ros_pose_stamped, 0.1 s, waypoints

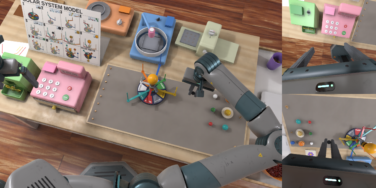R 481 -474 176, 0 -1 -100, 39 92 0, 16. L 493 246 305, 0 0 -100, 0 -100 0, 128. Base. Camera 83 -232 1177, 37 -1 -93, -4 -100 -1
right_pose: {position: {x: 0.4808, y: -0.4740, z: 0.1762}, orientation: {x: 0.200, y: 0.980, z: -0.003, w: 0.003}}
right_gripper: {position: 0.0157}
left_pose: {position: {x: 0.4928, y: 0.2465, z: 0.3046}, orientation: {x: -1.000, y: 0.000, z: 0.001, w: 0.002}}
left_gripper: {position: 0.1280}
base: {forward: 0.0000, left: 0.0000, turn_left: 0.000}

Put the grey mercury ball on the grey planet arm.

right_pose: {position: {x: 0.4967, y: -0.4197, z: 0.1834}, orientation: {x: 0.067, y: 0.998, z: 0.002, w: 0.002}}
right_gripper: {position: 0.0000}
left_pose: {position: {x: 0.4924, y: 0.2466, z: 0.3048}, orientation: {x: -1.000, y: 0.000, z: 0.000, w: 0.001}}
base: {forward: -0.0005, left: 0.0000, turn_left: -0.001}
